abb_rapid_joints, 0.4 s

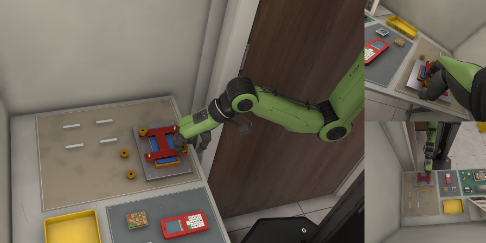R joints 4 -1 112 -78 -2, 494 -143 880, 0 0 -100, 100 3 0, 21, tips 15 22 124, 16 73 126, 7 43 74, -10 40 66. Torso joints 773. Base. Camera 670 476 1706, -15 -65 -74, -99 10 11
MoveAbsJ [3.7,-1.4,111.9,-78.5,-2.1], vmax, fine, tool0;
g_MoveTo 21.3;
Set_thumb [14.9,21.8,124.1];
Set_index [16.2,72.9,125.5];
Set_middle [6.7,43.1,74.5];
Set_ring [-9.9,40.0,65.9];
Set_torso [772.9];
Set_base [0.0,0.0,0.0];

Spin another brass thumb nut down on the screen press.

MoveAbsJ [2.8,1.7,113.1,-78.7,2.8], vmax, fine, tool0;
g_MoveTo 20.6;
Set_thumb [15.0,21.7,124.1];
Set_index [14.4,71.2,124.9];
Set_ring [-9.9,40.6,65.3];
